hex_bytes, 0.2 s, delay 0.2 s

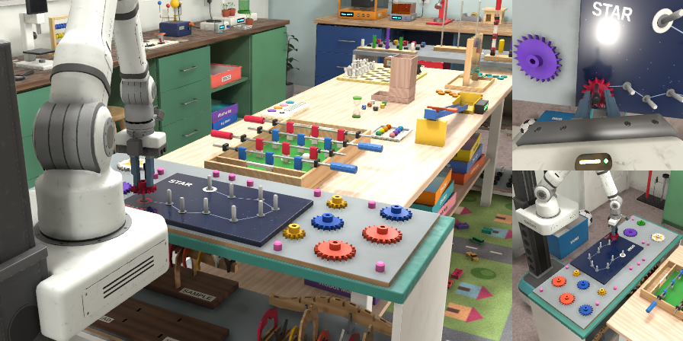R -272 560 1492, 0 100 0, 96 0 -28, 23. Base. Camera 637, 0 34 94, 100 0 0

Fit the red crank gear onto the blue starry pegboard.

7FD7F683A800800800FFA800800800
